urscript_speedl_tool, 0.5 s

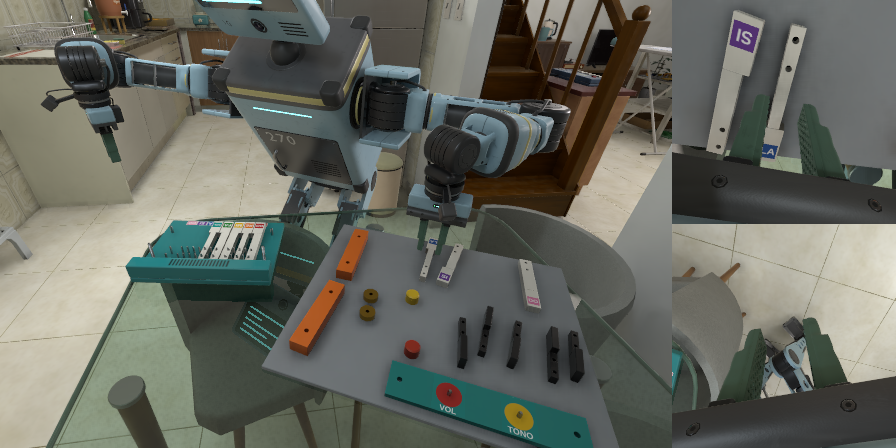R -547 343 816, 0 100 1, -61 0 79, 32. L 203 424 568, 0 100 1, -92 -1 38, 26. Base. Camera 479, 1 55 83, 100 -2 0

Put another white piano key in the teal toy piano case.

speedl(in_tool([0.000, 0.000, 0.000, 0.00, 0.00, 0.00]), a=5) # right
rq_move(181) # right
speedl(in_tool([0.000, -0.003, 0.029, 0.00, 0.00, 0.00]), a=5) # left
rq_move(196) # left
set_base([0.000, 0.000, 0.000])
